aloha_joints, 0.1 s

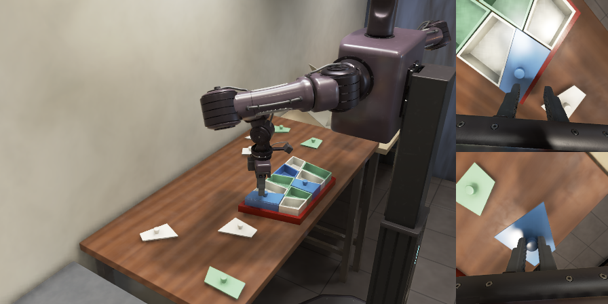R joints 85 109 -113 123 -65 -14 -32, 244 -444 967, 0 -1 -100, -73 -68 0, 17. L joints 83 47 -113 124 -69 -19 -158, 322 162 953, 0 0 -100, -60 80 0, 36. Torso joints 869. Base. Camera -284 1244 1739, 50 -73 -46, -83 -56 -1
[1.449, 0.814, -1.965, 2.163, -1.203, -0.336, -2.763, 0.33, 1.492, 1.901, -1.974, 2.145, -1.142, -0.238, -0.558, 0.15, 0.869, 0.000, 0.000, 0.000]

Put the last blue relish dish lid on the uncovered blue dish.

[1.452, 0.873, -1.967, 2.171, -1.198, -0.335, -2.754, 0.33, 1.470, 1.782, -1.978, 2.229, -1.142, -0.291, -0.409, 0.09, 0.870, 0.000, 0.000, 0.000]
